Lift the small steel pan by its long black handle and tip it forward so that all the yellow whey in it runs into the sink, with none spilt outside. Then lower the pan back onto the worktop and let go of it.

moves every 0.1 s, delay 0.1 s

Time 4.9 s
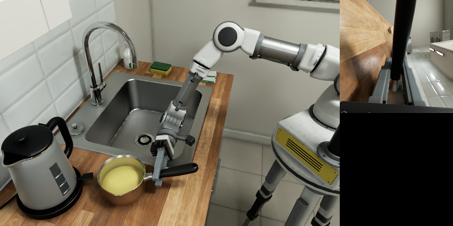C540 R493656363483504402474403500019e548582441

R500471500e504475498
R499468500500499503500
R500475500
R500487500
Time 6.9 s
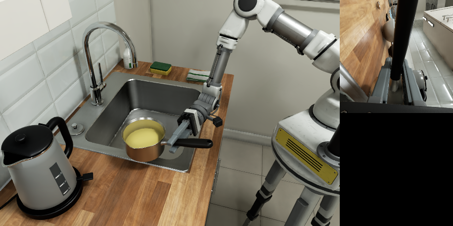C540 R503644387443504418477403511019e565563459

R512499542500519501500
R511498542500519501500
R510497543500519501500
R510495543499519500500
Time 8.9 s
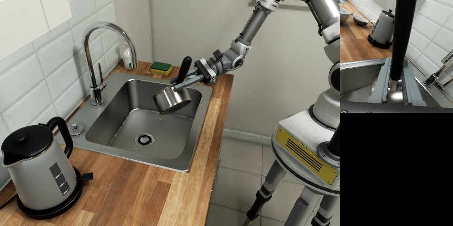C540 R505624440412516455452467581018e601539469

R487497523484501490500
R487498523484501490500
R486499525483501490500
R485499525483501490500
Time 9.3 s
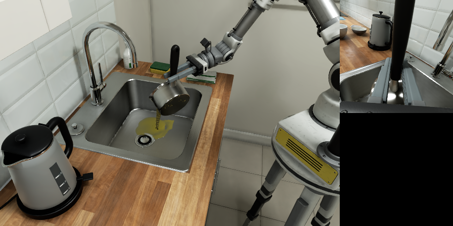C540 R499623449415517451450496586018e601541471

R485500525483501490500
R485501525483501490500
R485502526483501490500
R485502526483500490500
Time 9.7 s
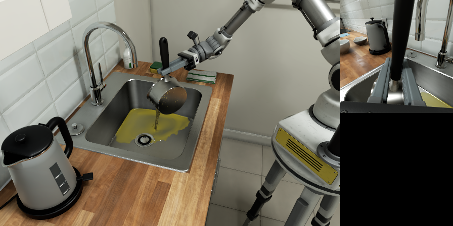C540 R494624459417517447451521585018e597546473

R485503525483500490500
R485505525483501490500
R487505521485501491500
R490504517488501493500
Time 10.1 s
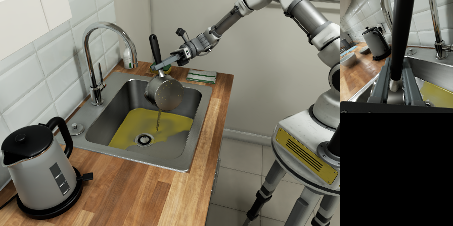C540 R487626470419515443457551575018e591555476

R494503511492501496500
R497501506495501498500
hold
R500499500499500499500
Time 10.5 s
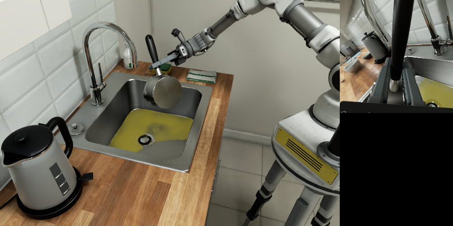C540 R485627474420514442460560569018e589560477

hold
hold
R501498498500500500500
R503497495503500502500
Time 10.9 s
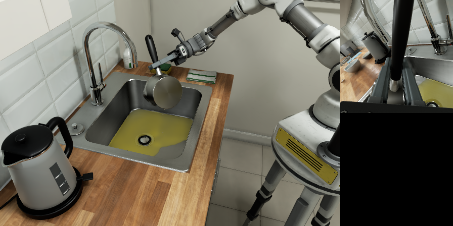C540 R485627474420514442460560569018e589560477

R508495487508500505500
R513493479514499508500
R518492471518499511500
R521493466522499513500
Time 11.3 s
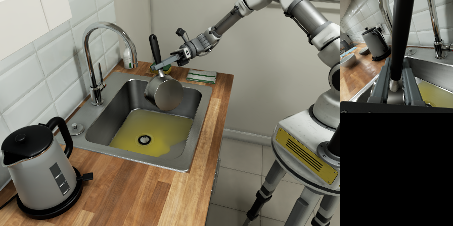C540 R488625468419516444455545577018e592555476

R522495464523499514500
R522496464523499514500e514476490
R521497465523499513500e512479490
R520497465524499514500e511482491
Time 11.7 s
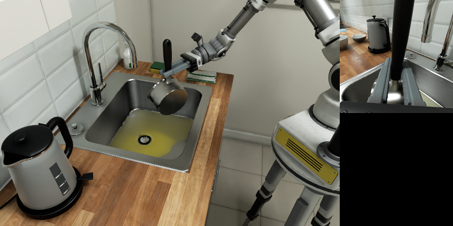C540 R497623454415517450451508587018e599544473

R519497466524498514500
R517499465524497514500
R514500460523495515500
R510503453522491515500
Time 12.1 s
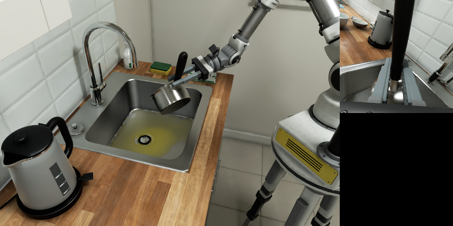C540 R504623439413517454451468581018e602538469

R506507448521488515500
R504511445520485516500
R502515445518483516500
R501518446516482516500
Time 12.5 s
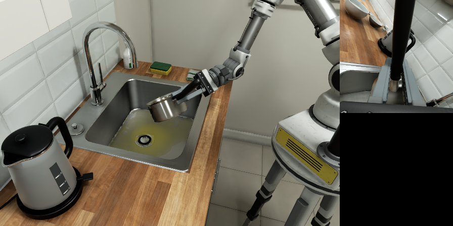C540 R506625420417513446450439562018e596541469

R499521448515481516500
R498523451514481517500
R496525455513481519500
R493526458511482519500
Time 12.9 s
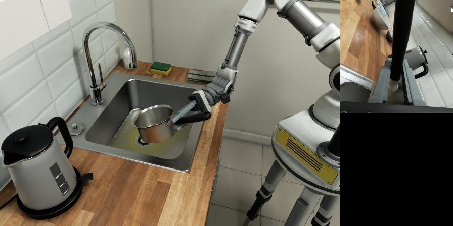C540 R505635396434508425456415530018e582553468

R489526458509480518500
R486522457507479515500
R484514458505479510500
R483507460502480506500
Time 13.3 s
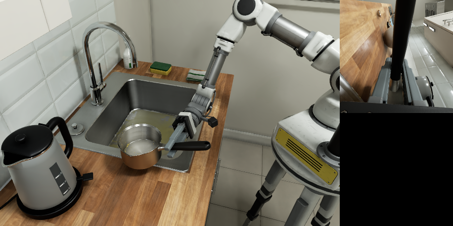C540 R501645381454504411471405511018e566568462

R483504465501482503500
R486505472500486501500
R490507482500491501500
R494511490500495501500
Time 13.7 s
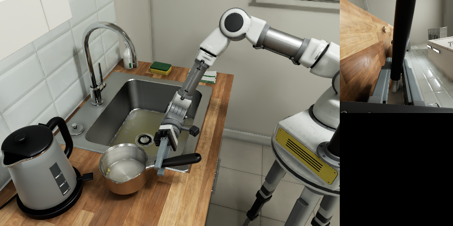C540 R494648365481504402473404501018e553576449

R497514496
R499515498500500502500e496511495
R500513500
R499510500
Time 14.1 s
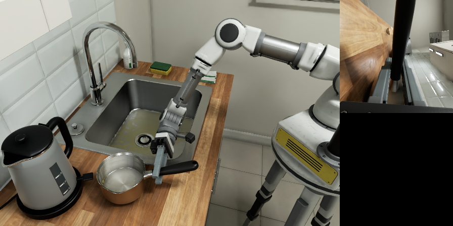C540 R493653363484504401474404500018e550582445

R500506500
R501503500
R500501500501500501500
R500501500
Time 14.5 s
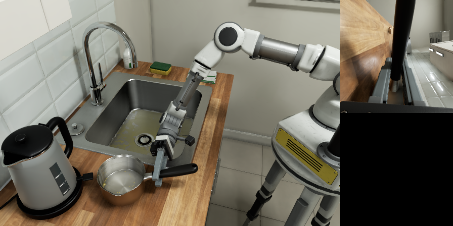C540 R493656363484504401475403500018e549584445

hold
hold
R500501500500500499530
hold
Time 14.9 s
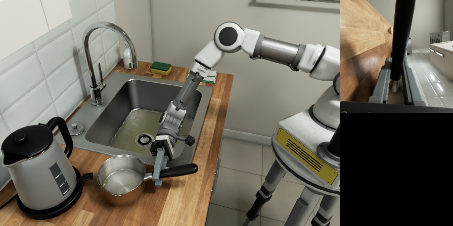C540 R493656363484504401475403500018e549584445

hold
R500500500
hold
hold
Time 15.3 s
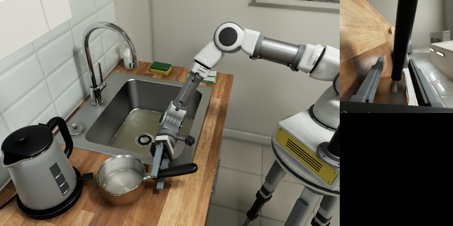C540 R493657363484504401474403500048e549584445

R500500502
R501500504
R502498512500500500510
R503496522
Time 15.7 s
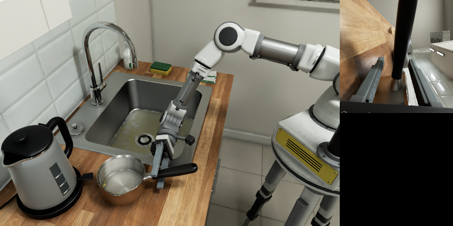C540 R493657364484505401474403500048e550584445

R505493532500500500526
R506491539
R507490542500500500508
R507490542
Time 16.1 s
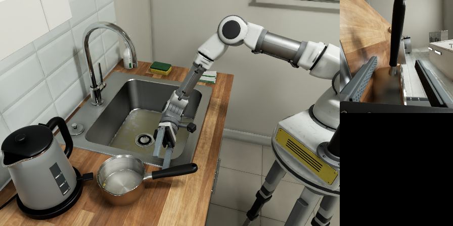C540 R495653378483505401474403500080e553581451

R506484536
R504474527
R502470517
R501476507
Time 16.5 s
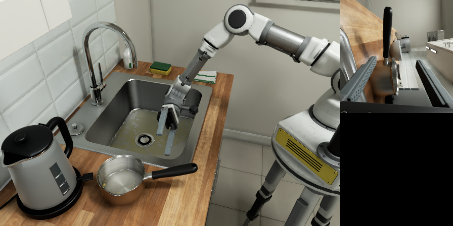C540 R498645392483505402474403500080e559575457

R500486502
hold
R500499500
hold
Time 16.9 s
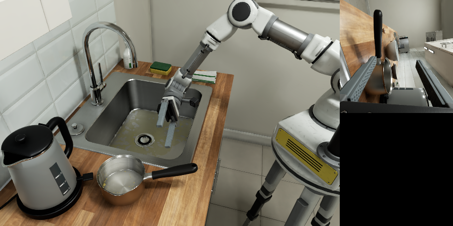C540 R498640393484505401474403500080e561570457

hold
hold
hold
hold
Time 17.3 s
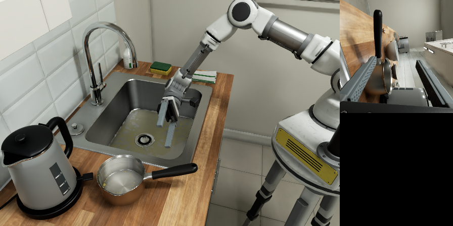C540 R498640393484505401474403500080e561570457

hold
hold
hold
hold
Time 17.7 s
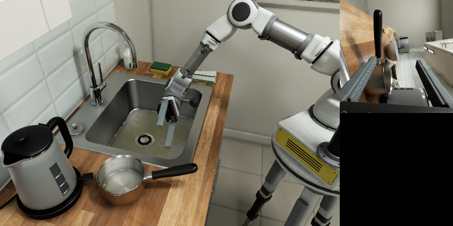C540 R498640393484505401474403500080e561570457

hold
hold
hold
hold
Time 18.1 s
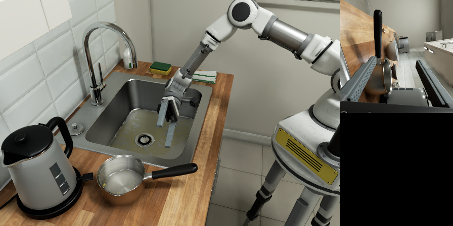C540 R498640393484505401474403500080e561570457

hold
hold
hold
hold
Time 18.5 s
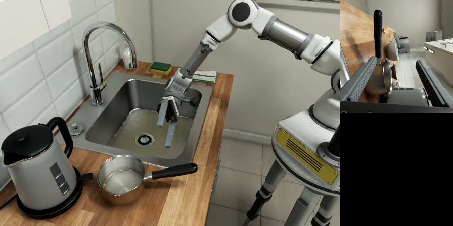C540 R498640393484505401474403500080e561570457

done
